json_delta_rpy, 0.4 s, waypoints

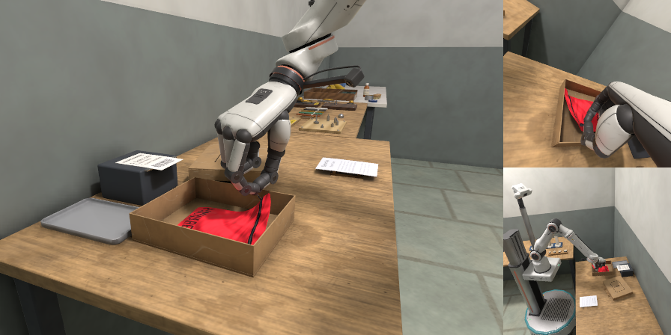R 594 122 57, 2 4 -100, 26 96 4, 0, tips 21 59 155, 27 73 157, 9 64 89, -13 46 96, -31 59 72. Base. Camera 303 551 283, 54 -78 -33, -82 -57 1

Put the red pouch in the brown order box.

{"arm": {"position": {"x": -7.3, "y": -8.0, "z": -6.6}, "rotation": {"roll": -0.2, "pitch": 0.1, "yaw": 0.1}, "thumb": {"thumb_x": 6.4, "thumb_y": 24.3, "thumb_z": -15.2}, "index": {"index_x": 5.2, "index_y": -24.2, "index_z": -17.6}, "middle": {"middle_x": 0.0, "middle_y": 0.1, "middle_z": 0.0}, "ring": {"ring_x": 0.2, "ring_y": 0.3, "ring_z": 0.2}, "little": {"little_x": 0.5, "little_y": 0.0, "little_z": 0.6}}}
